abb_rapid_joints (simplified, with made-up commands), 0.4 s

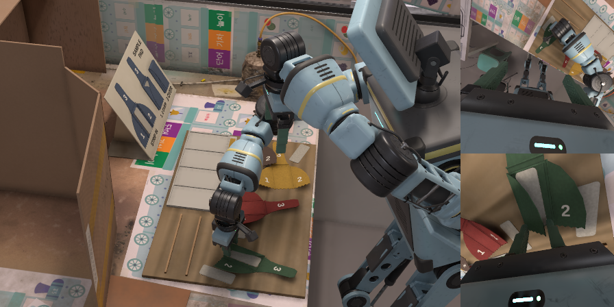R joints 89 6 -102 62 82 -81 -86, 499 -60 805, -11 -16 -98, 57 80 -19, 36. L joints 146 17 -93 77 -54 106 -116, 432 68 1326, 0 0 -100, 0 -100 0, 110. Torso joints 481. Base. Camera 735 1190 2251, -13 -75 -65, -99 16 3
T_ROB_R: MoveAbsJ [88.8,6.3,-102.0,62.3,81.6,-81.2,-85.5], v10, fine, tool0;
T_ROB_R: g_MoveTo 35.9;
T_ROB_L: MoveAbsJ [145.8,16.8,-93.0,76.9,-54.0,106.2,-115.5], v10, fine, tool0;
T_ROB_L: g_MoveTo 110.0;
Set_torso [481.4];
Set_base [0.0,0.0,0.0];

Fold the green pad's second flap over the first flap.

T_ROB_R: MoveAbsJ [89.7,10.1,-98.6,69.1,79.4,-75.2,-83.2], v100, fine, tool0;
T_ROB_R: g_MoveTo 75.9;
T_ROB_L: MoveAbsJ [145.7,16.8,-93.1,76.9,-54.0,106.1,-115.5], v10, fine, tool0;
Set_base [-0.1,0.0,0.0];
